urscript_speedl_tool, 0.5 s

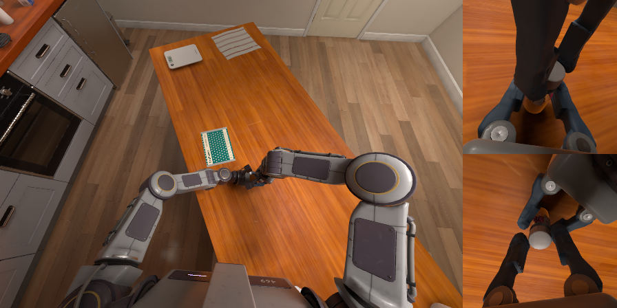R 134 659 145, 0 100 0, -77 0 64, 27. L 135 698 145, 96 29 -2, -3 0 -100, 22. Base. Camera 728, 0 93 36, 100 0 0

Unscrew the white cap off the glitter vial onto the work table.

speedl(in_tool([0.000, 0.000, 0.000, 0.00, 0.00, -0.03]), a=5) # right
rq_move(254) # right
speedl(in_tool([0.000, 0.000, 0.000, 0.00, 0.00, 0.00]), a=5) # left
rq_move(211) # left
set_base([0.000, 0.000, 0.000])
